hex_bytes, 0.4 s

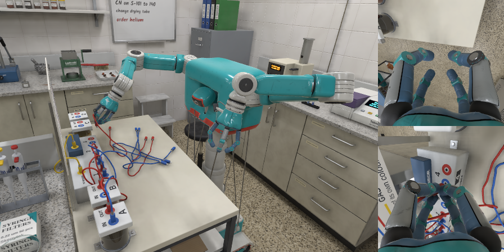R -402 496 1027, -53 80 -30, 84 43 -32, 4, tips 0 -11 120, 3 0 121, 0 6 122, -16 0 121. L 119 405 682, -26 95 -16, 25 22 94, 34, tips 0 24 123, 23 0 123, 0 -24 123, -23 0 123. Base. Camera 649, 2 44 90, 100 -4 0

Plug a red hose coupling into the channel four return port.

7C47F09AF8177E1820FFF80080F7EC7E48007CC8007E67CC8268007CD800800800800800800BA1800800800800800800800800800800800800800800800
